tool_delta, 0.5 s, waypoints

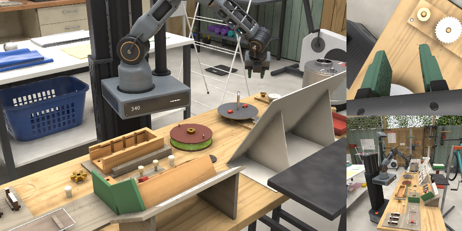R 334 495 1506, 9 85 51, 99 0 -17, 38. Base. Camera 630, -1 41 91, 100 2 0

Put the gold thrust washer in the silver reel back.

R536542589521527472500 B500500500
